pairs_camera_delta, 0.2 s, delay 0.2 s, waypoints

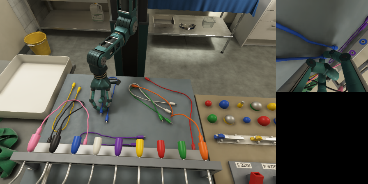R -176 77 758, -1 99 17, 3 17 -99, 21, tips 0 30 106, 11 6 150, -12 7 150. Base. Camera 1526, 3 -61 -79

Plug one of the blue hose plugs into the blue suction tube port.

position x=-2 y=-25 z=-28 rotation rx=+0.3 ry=-0.3 rz=-0.4 grip=-4 thumb thumb_x=+0 thumb_y=+0 thumb_z=+1 index index_x=-20 index_y=-12 index_z=-14 middle middle_x=+21 middle_y=-12 middle_z=-15 | base forward=+0 left=+0 turn_left=+0.0
